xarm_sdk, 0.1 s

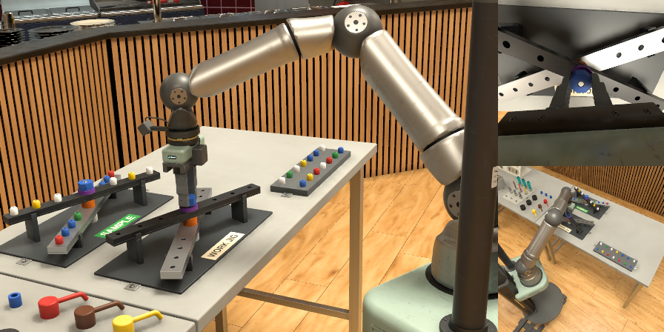R 507 324 902, 0 -1 -100, 58 -82 1, 31. Base. Camera -646 965 1422, 78 -54 -33, -58 -81 -4
arm.set_servo_cartesian([506.6, 324.3, 902.5, 179.7, 0.1, 35.3])
arm.set_gripper_position(236)
base.move(0.0, 0.0, 0.0)

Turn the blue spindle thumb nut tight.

arm.set_servo_cartesian([506.4, 324.6, 902.6, 179.7, 0.1, 29.8])
arm.set_gripper_position(2)
base.move(0.1, 0.0, 0.0)
